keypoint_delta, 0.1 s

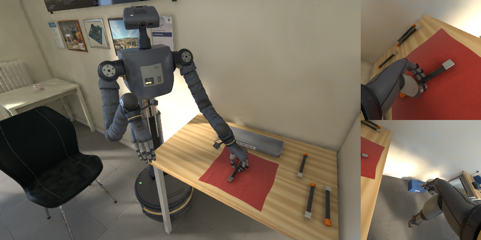R -168 504 592, 0 100 0, 46 0 -89, 96, tips 15 -12 123, 21 106 124, 4 106 125, -13 107 122, -28 104 102. L 257 716 672, 0 100 0, -80 0 59, 17, tips 15 -30 124, 24 -62 125, 6 -63 125, -10 -42 56, -22 -41 51. Base. Camera 734, -3 52 85, 100 6 0

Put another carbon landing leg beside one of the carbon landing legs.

Rt500500500i500500500m500500500r500500500l500500500 L500500500496500503503500498t500501500i500498500m500499500r500501506l500502504 B500500500
